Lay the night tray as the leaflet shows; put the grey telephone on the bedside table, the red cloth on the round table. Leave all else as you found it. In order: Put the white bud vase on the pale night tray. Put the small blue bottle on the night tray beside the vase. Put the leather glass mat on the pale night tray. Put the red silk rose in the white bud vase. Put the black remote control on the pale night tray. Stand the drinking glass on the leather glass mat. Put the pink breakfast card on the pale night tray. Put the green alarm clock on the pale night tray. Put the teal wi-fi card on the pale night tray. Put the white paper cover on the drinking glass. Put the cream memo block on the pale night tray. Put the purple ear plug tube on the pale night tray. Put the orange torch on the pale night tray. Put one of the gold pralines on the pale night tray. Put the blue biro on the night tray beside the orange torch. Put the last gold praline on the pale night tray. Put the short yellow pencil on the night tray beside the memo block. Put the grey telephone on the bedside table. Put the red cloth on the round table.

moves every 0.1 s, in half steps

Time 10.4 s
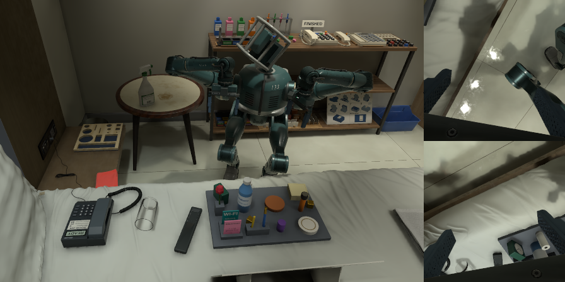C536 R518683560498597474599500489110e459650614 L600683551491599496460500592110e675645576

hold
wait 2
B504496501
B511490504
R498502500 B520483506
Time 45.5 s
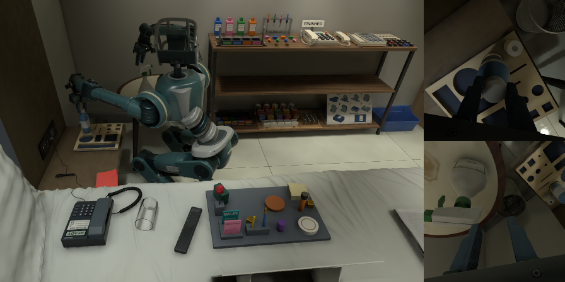C536 R399682693472595514455500411035e470646732 L313745656490599506563501578029e360676591

L500512500
L500510500
L500508500
L500504500
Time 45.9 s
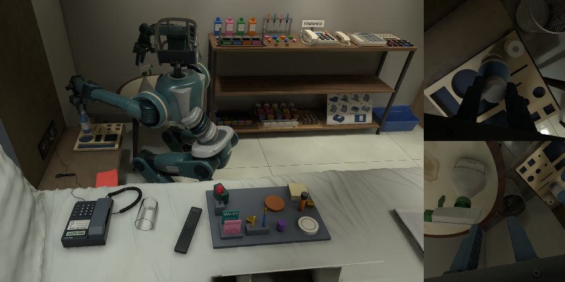C536 R399682693472595514455500411035e470646732 L313747656490599506563501578029e360677591

L500502500
hold
hold
L500500500500500500510
L500500500500500500506
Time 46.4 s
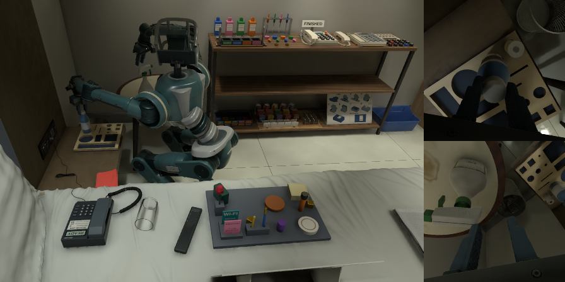C536 R399682693472595514455500411035e470646732 L313747656490599506563501578035e360678591

hold
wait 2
L500496500
L502488498
L505476497
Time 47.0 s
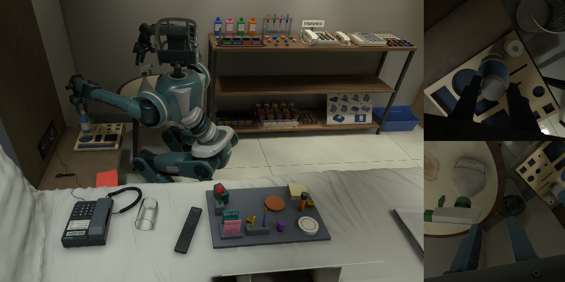C536 R399682693472595514455500411035e470646732 L313746655490599506563501578035e360677591

L508462493500502500500
L519448486500508500500
L534440475502514500500e495444450
L549434464502518500500
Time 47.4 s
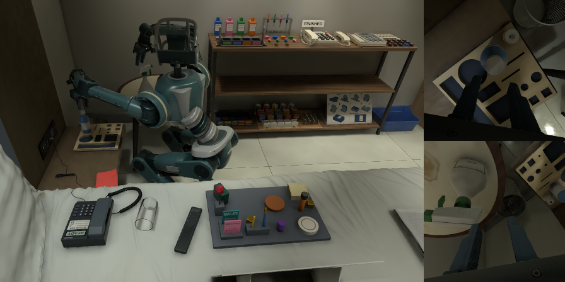C536 R399682693472595514455500411035e470646732 L319734652490599508568501573035e359669584

L559434456500522500500
L564434453500524498500
L566432453500524498500
L566432453500524498500e515456430
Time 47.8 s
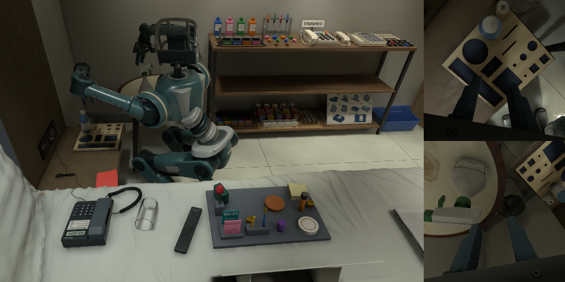C536 R399682693472595514455500411035e470646732 L331722643491599510578501562035e360658567

L566432451500524498500e519458434
L566432451500524498500
L566432453500524500500
L566434453500526500500
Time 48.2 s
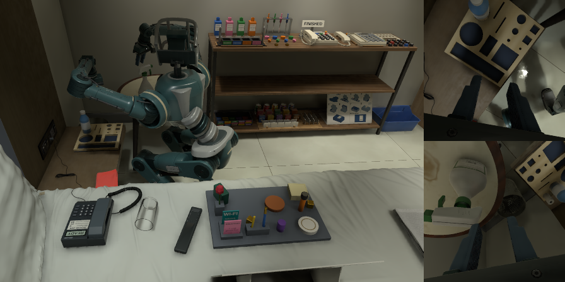C536 R399682693472595514455500411035e470646732 L345707633493599512588500547035e364651553

L566432451500526500500
L566432451500524498500e526480448
L566434453498524498500e529478453
L559438456498522498500
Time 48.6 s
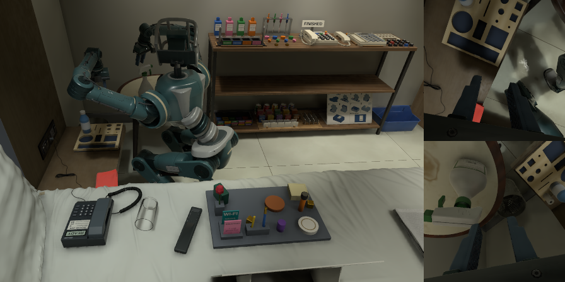C536 R399682693472595514455500411035e470646732 L361692622496599513596500528035e370647542

L551446462500520500500
L539458472500516500500
L527472481500510500500
L514486491
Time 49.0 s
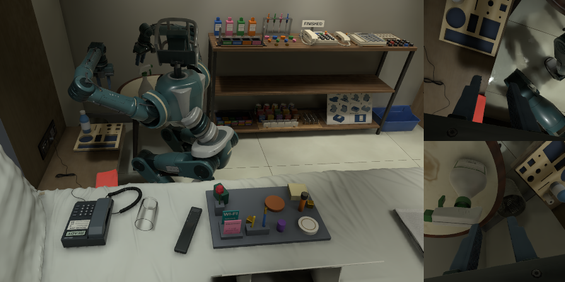C536 R399682693472595514455500411035e470646732 L368684617497599514598501519035e373645536

hold
L500500500
hold
B499499500
B495495500
B487487500
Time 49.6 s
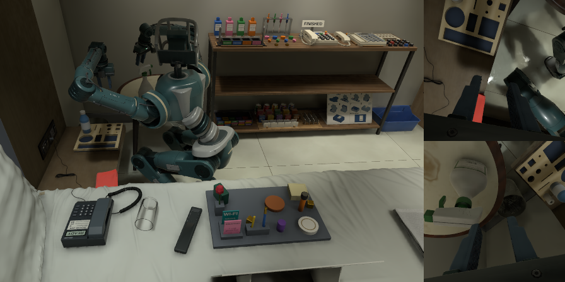C536 R399682694472595514455500411035e471646733 L369683617497599514598500519035e374645536

B480481500
B479481500
B485487500
B494495503
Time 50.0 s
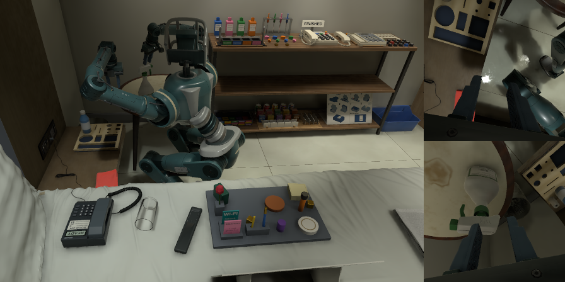C536 R409682696472595514455500411035e482646736 L379683619497599514598501519035e384645539

B499499512
B500500527
B498499543
B496498556
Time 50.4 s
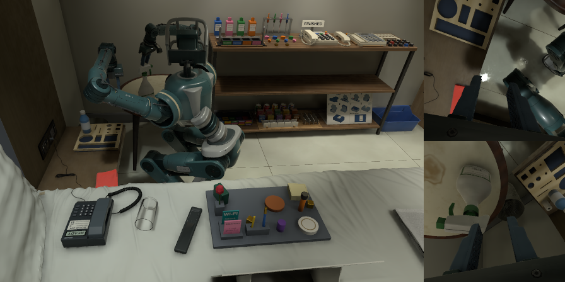C536 R405682691471595512462500408035e473646735 L380683612496599514597500526035e391645532

B494498565
B494497570
B494497571
B495497567
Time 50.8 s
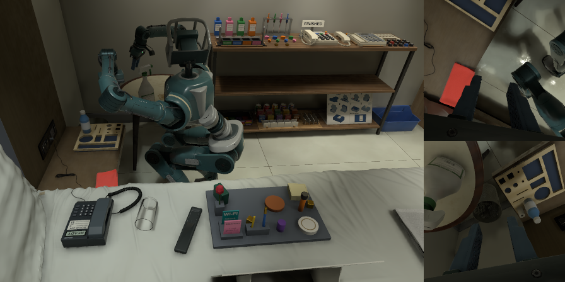C536 R393682675469595506481500402035e452646732 L385683592493599513589500545035e412645516

B496498560
B496498547
B497499534
B499500518
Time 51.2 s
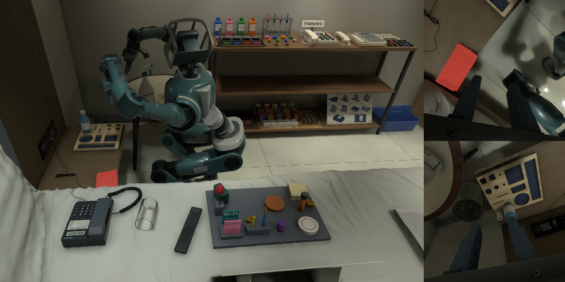C536 R387682661469595502496500400035e436646726 L391683578491599512582500558035e429645507

B500500509
B499500515
B497500532
B495501548
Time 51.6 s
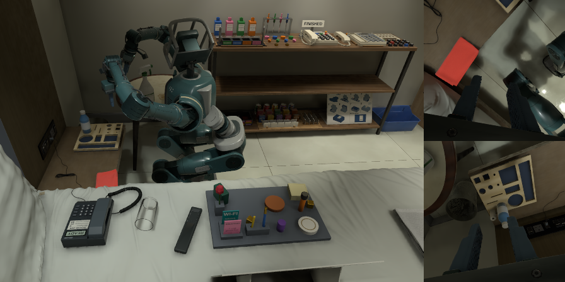C536 R385682656469595500501500400035e431646723 L394683573491599511578500562035e435645504

B494501560
B494501568
B494500571
B494500570
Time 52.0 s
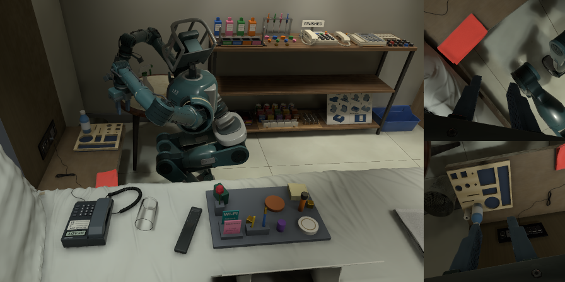C536 R382682638469595495518500402035e413646710 L404683558489599509567500574035e460645496

B495500564
B496501555
B497501542
B497500526
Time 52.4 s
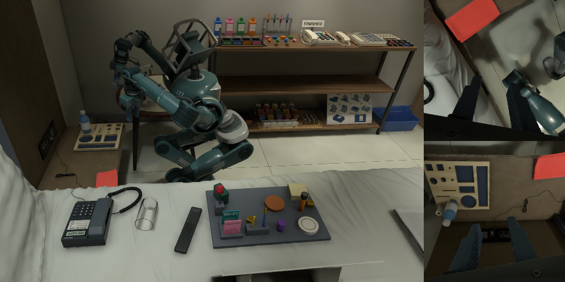C536 R382682617471595489536500407035e400646697 L419683543487599507551500586035e482645493

B499500512
B499500510
L498500500500500498500 B499501522
L500500500 B497502539
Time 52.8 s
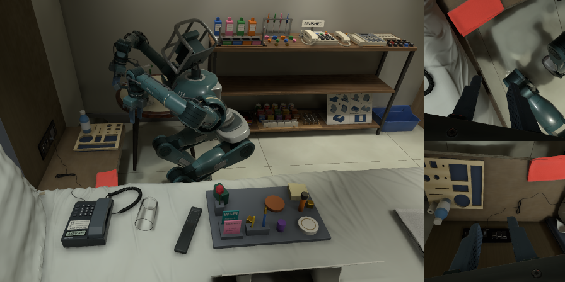C536 R382682612471595487541500409035e397646692 L423683540488599506547500588035e488645493

B496503554
B495504564
B495504569
B495504571
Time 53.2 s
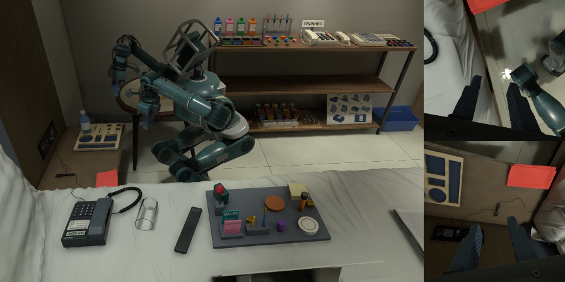C536 R387682592474595482557500418035e387646674 L440683529487599504531500595035e513645494

B496503568
B496503561
L500500500 B497502550
B497502537
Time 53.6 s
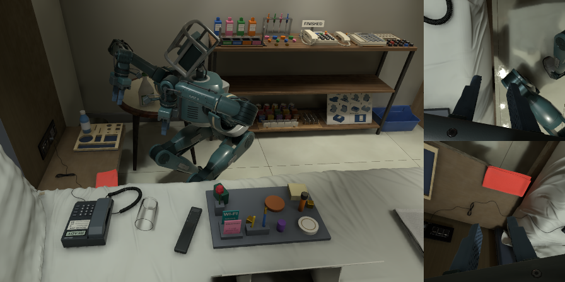C536 R395682573478595478571500429035e380646653 L458683520486599502513500599035e536645499

B498501521
B499501509
B500501513
B500502528
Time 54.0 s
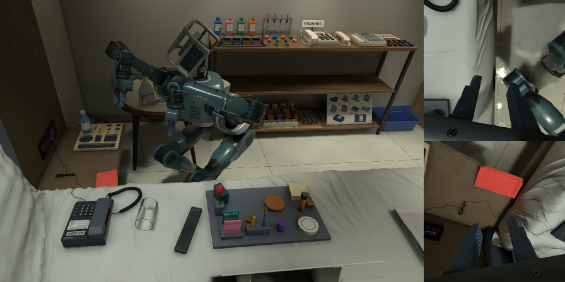C536 R397682568479595477574500433035e379646648 L464683519486599501508500600035e543645502

B499503545
B498505557
B497506566
B497506570
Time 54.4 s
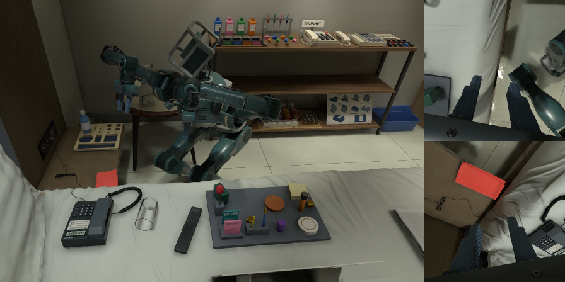C536 R408682552483595474584500446035e377646628 L481683514486599499492500600035e562645510

B498505571
B498505566
B498505557
B498504545
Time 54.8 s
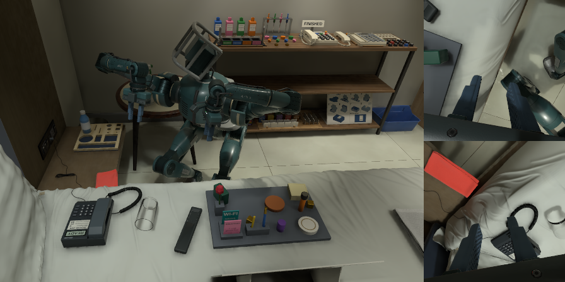C536 R424682536488595471593500463035e379646604 L504683512487599496472500596035e584645524

B499502530
B500501515
B500501510
B500502518
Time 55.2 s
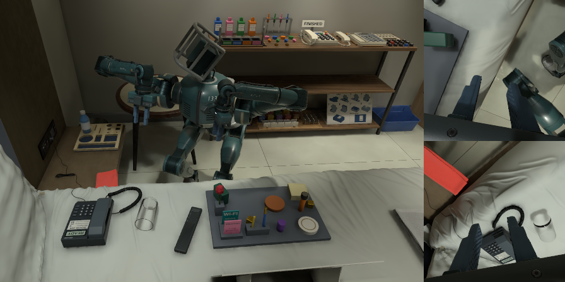C536 R430682531490595470595500469035e381646596 L511683513487599495466500594035e590645529

B501503535
B501504550
B501506561
B501507568
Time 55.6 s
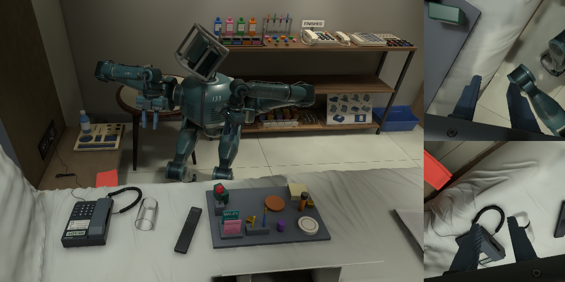C536 R443682521494595469598500482035e386646579 L526683514488599494454500589035e602645541

B501507571
B500506570
B500505563
B501505553
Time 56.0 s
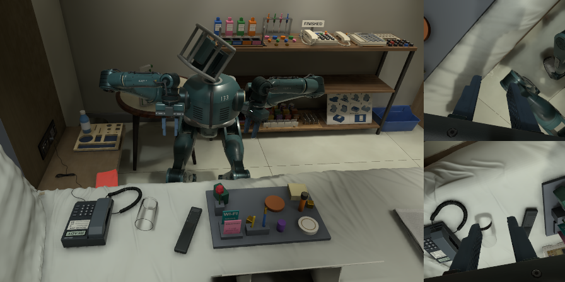C536 R463682511500595469600500500035e397646555 L546683519489599492439500579035e617645562

B501504540
B500502524
B500500509
hold
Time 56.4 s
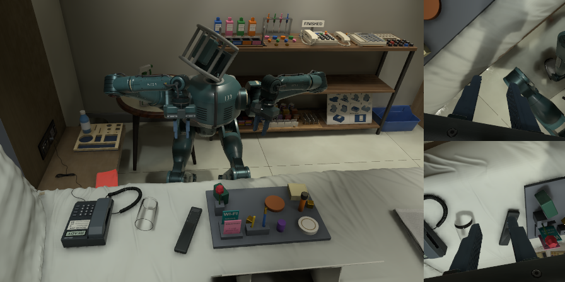C536 R475682507503595469599500511035e404646546 L556683524490599490431500572035e622645571

hold
hold
hold
R508502490500502500507 L500500500500500500540
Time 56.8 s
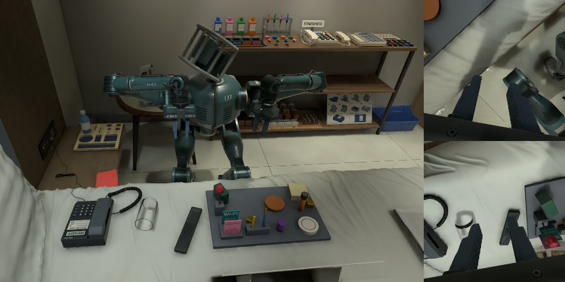C536 R475682507503595469599500510035e403646547 L556683523490599490431500572035e621645571

R517506479 L500500500500500500540
R531512462500506498500 L500500500500500500540
R542516448498508498500 L500500500500500500540
R553520436498510498500
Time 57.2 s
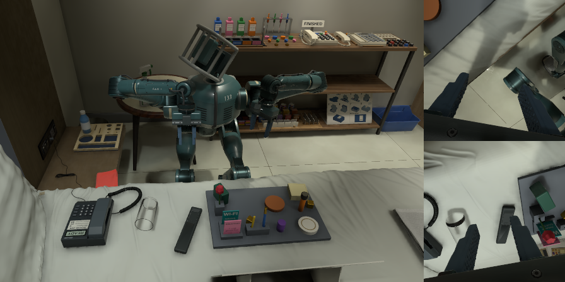C536 R481685500503595469600499506042e410645541 L556683524490599490431500572068e621645571

R558520431498510498500
R559522429501510496500e568498460
R559522429501510496500e571500464
R559520427498512498500
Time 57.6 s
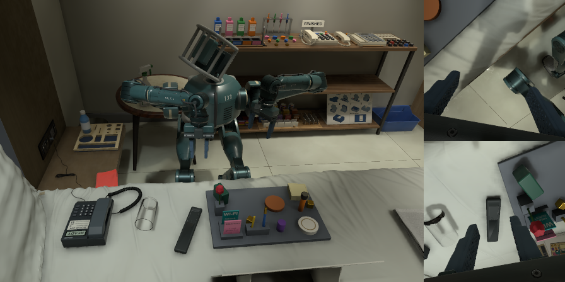C536 R495690483502595469600497498042e424645533 L556683523490599490431500572090e621645571

R561520427497512497500
R561520427497510495500
R559522429499510496500
R553520434498510498500
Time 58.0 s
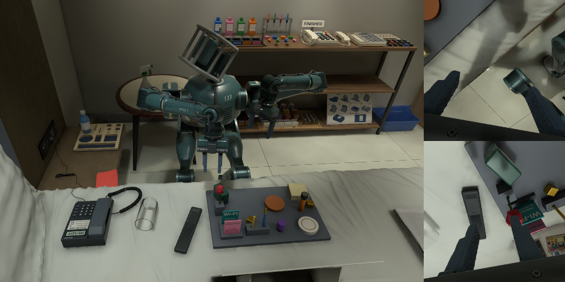C536 R508694468501595469599495489042e442649525 L556683523490599490431500572090e621645571

R547516443498508498500
R537512455498506498500e559514491
R525508471498504498500
R511502486
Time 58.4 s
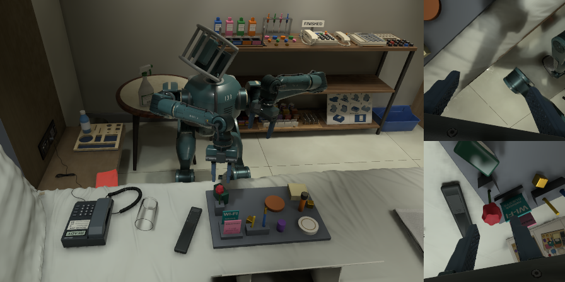C536 R515697460501595468599494485042e455653523 L556683524490599490431500572090e621645571

hold
hold
R500500500
R498502498
R497510495503500503500
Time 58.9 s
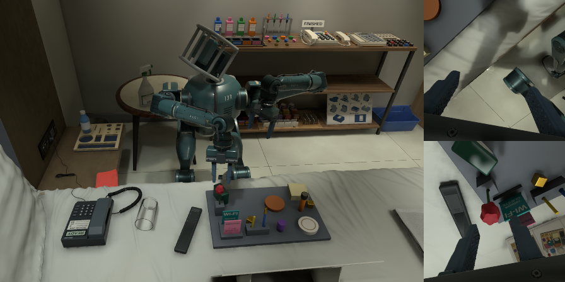C536 R515697460501595468599494485042e455653523 L556683524490599490431500572090e621645571

R494520490505500503500
R496534491505500503500
R497542493503500503500
R498538498
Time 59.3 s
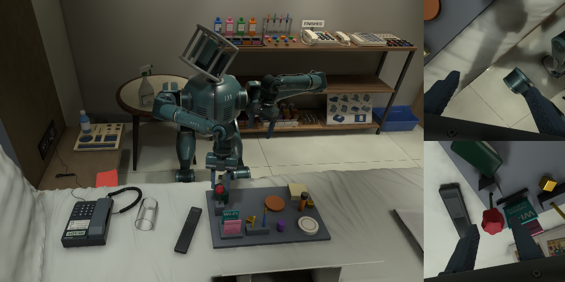C536 R514703458499596471599497485042e457657521 L556683523490599490431500572090e621645571

R498530500
R498520500
R500514500
R500506500
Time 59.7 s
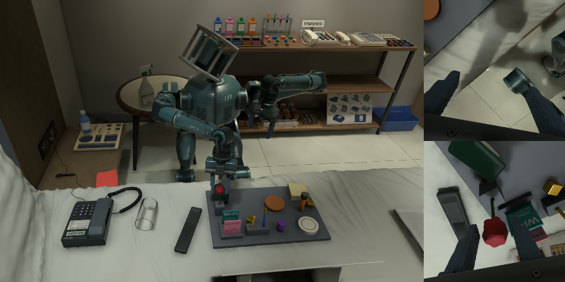C536 R514708458499596471599497485042e456659520 L556683523490599490431500572090e621645571

hold
hold
R500500500500500500497
R500500500500500500496
hold
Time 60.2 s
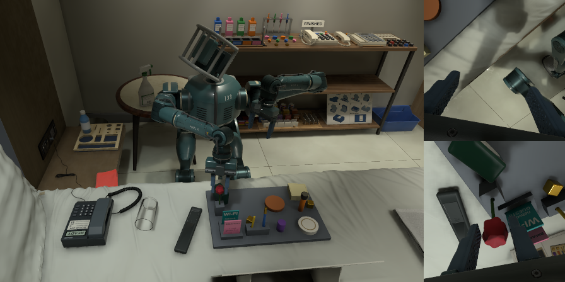C536 R514708458499596471599497485038e456659520 L556683523490599490431500572090e621645571

R500500500500500500497
hold
R500500500500500500497
hold
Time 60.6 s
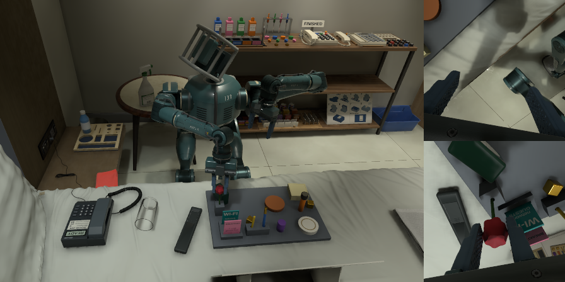C536 R514708458499596471599497485032e456659520 L556683523490599490431500572090e621645571

R500500500500500500497
hold
hold
R500500500500500500497
hold
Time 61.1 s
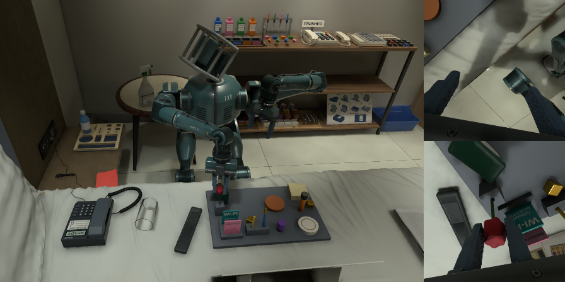C536 R514708458499596471599497485027e456659520 L556683523490599490431500572090e621645571

hold
hold
R500496500 L503508488500498500500
R500490500 L508520475500496500500
R500478500 L511536457500492500500
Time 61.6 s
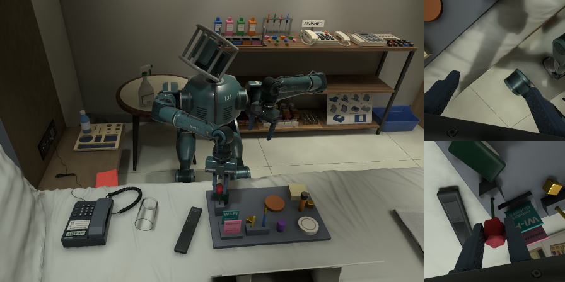C536 R514707458499596471599497485027e456659521 L557685521490599490430500571090e621646570

R500464500 L517548442500488500500
R500450500e512476511 L520556429500484500500
R498442502e512472513 L522562421500482500500
R488438508500502500500e504472511 L522566417498482500500
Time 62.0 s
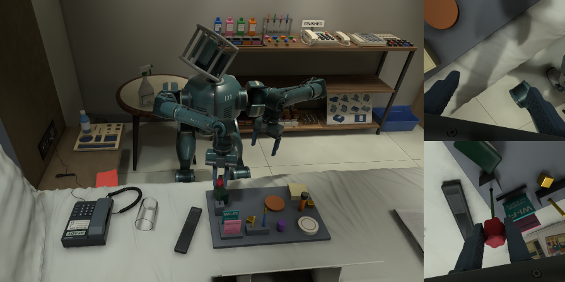C536 R513698458499596471599497485027e458654522 L561697507491599490423499563090e620651563

R479438514500506500500e489470514 L524566417498484500500
R463442527500510500500 L524564419498484500500
R448448540502512500500 L522564419498482500500e476522460
R434456549502516500500 L522566417500482500500e472524459
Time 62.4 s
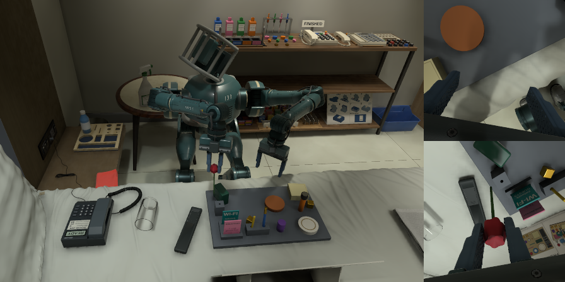C536 R506685463497596472598497479027e451647526 L566711489493599489415500553090e616656555

R424458555502520500500 L522564417500484500500e469530456
R422460559502520500500 L521560425498484500500e470534459
R422458559502520500500 L519552432498486500500e471534463
R422458559502520502500 L514538448498490502500e475524472
